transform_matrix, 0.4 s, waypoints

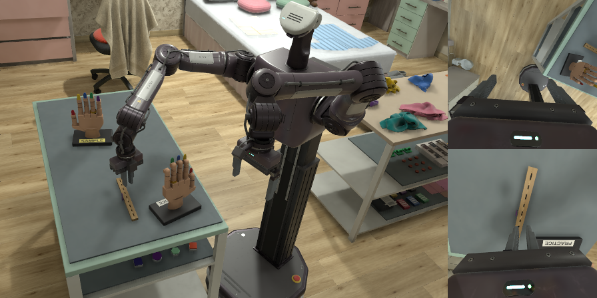R 587 -270 949, -1 0 -100, -100 1 1, 14. L 527 245 1266, 0 0 -100, 0 -100 0, 110. Base. Camera 1215 741 1978, -60 -54 -59, -71 69 10
right matrix: -0.010 -1.000 -0.006 0.587 -1.000 0.010 0.003 -0.270 -0.003 0.006 -1.000 0.949; gripper: 0.014
left matrix: 1.000 -0.001 -0.001 0.527 -0.001 -1.000 0.000 0.245 -0.001 0.000 -1.000 1.266; gripper: 0.110
base: 0.000 0.000 0.000

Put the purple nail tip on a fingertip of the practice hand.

right matrix: -0.259 -0.966 0.000 0.603 -0.966 0.259 -0.003 -0.289 0.003 -0.001 -1.000 0.896
left matrix: 1.000 -0.001 -0.002 0.526 -0.001 -1.000 0.000 0.245 -0.002 0.000 -1.000 1.266
